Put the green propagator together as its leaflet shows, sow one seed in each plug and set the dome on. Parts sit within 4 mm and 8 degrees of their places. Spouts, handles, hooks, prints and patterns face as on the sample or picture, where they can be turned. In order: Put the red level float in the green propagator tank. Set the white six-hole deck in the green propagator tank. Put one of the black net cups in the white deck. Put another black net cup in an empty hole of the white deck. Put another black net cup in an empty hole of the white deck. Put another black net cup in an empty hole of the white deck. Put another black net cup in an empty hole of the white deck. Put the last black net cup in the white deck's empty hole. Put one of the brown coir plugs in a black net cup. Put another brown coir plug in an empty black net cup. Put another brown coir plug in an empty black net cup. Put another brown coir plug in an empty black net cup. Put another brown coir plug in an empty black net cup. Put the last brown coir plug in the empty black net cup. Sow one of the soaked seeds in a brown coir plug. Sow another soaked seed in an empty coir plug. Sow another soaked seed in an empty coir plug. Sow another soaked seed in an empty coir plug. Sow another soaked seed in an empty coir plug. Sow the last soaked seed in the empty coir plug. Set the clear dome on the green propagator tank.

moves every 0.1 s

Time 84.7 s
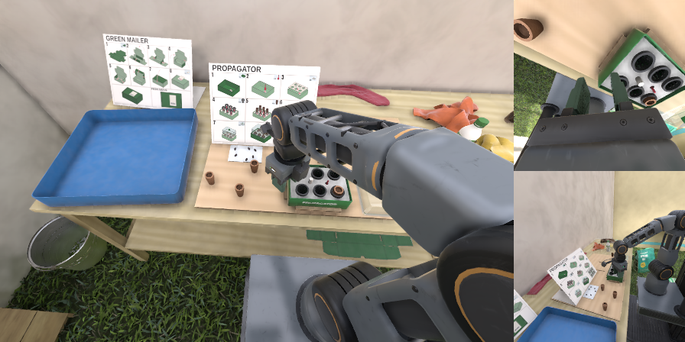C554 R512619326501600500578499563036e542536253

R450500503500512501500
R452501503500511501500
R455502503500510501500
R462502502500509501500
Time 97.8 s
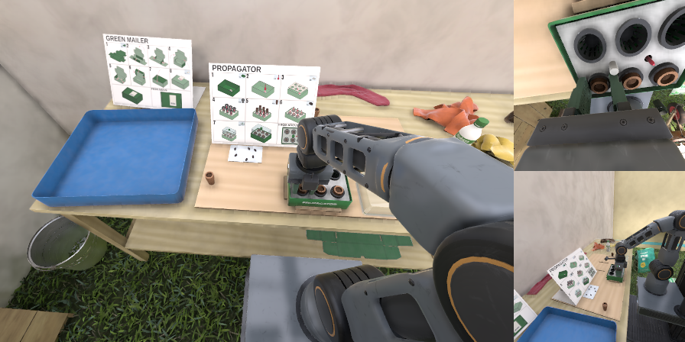C554 R528626325500600500600500494032e541536252

R499489500
R490487502
R479487504500500500504
R467490507
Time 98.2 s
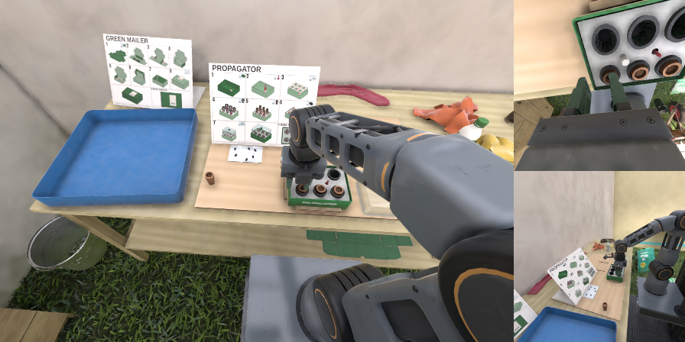C554 R523621326501600500600499494032e542536251

R457494508
R451498509
R451500509
R451500510
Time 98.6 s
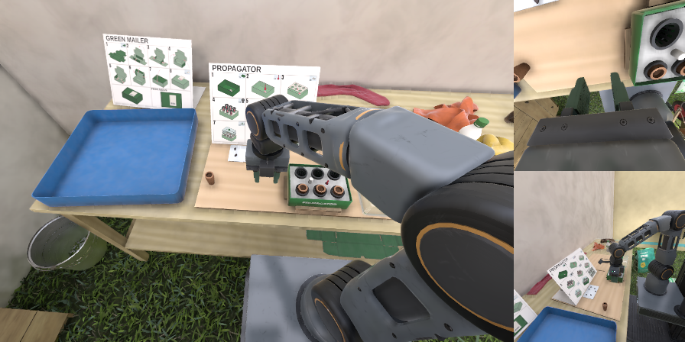C554 R501620330501600500600499494036e539535261

R450500510
R450500509
R451501509
R454501509
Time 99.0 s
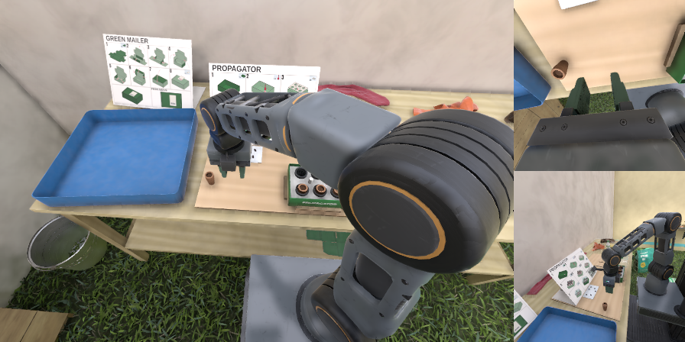C554 R479620334501600500600499494036e530537272

R457501509
R463501507
R471503506
R482505504
